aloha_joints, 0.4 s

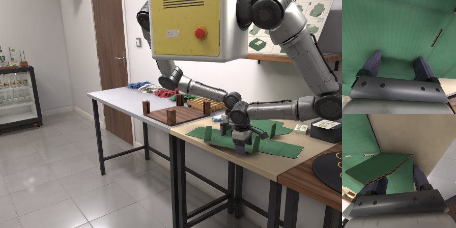R joints 25 33 -99 115 3 -82 6, 213 -95 27, 28 0 -96, -96 -1 -28, 62. L joints 37 19 -89 90 41 -76 75, 347 29 15, -3 0 -100, 2 100 0, 80. Torso joints 522. Base. Camera -901 -558 540, 76 58 -29, 60 -80 -4
[0.651, 0.329, -1.546, 1.568, 0.711, -1.330, 1.315, 0.85, 0.431, 0.572, -1.723, 2.015, 0.061, -1.430, 0.111, 0.66, 0.522, 0.000, 0.000, 0.000]

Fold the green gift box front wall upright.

[0.632, 0.322, -1.556, 1.533, 0.738, -1.310, 1.286, 0.85, 0.465, 0.584, -1.729, 2.104, -0.020, -1.523, 0.130, 0.23, 0.520, 0.000, 0.000, 0.000]
